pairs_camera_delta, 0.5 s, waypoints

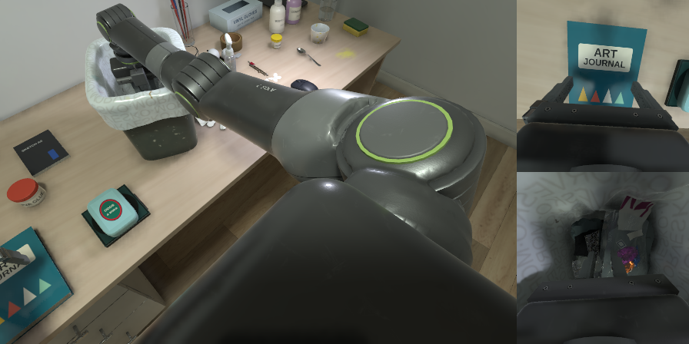R -313 -220 751, -6 47 88, 94 -28 21, 28. L -531 219 521, -18 40 90, 69 -60 40, 110. Camera 627, 0 -56 -83

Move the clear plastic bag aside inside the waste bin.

R: position x=-1 y=+3 z=+6 grip=-28 | L: position x=+0 y=+0 z=+0
